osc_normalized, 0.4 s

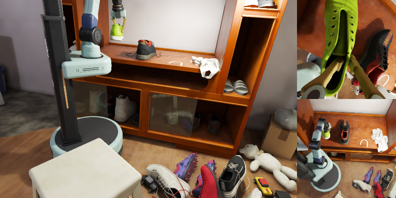R 306 191 777, 18 15 -97, 88 -47 9, 7. Camera -208 -980 907, 49 76 -43, 85 -52 6

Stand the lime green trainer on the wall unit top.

[-0.047, 0.268, -0.370, -0.025, -0.059, 0.150, 0.99]
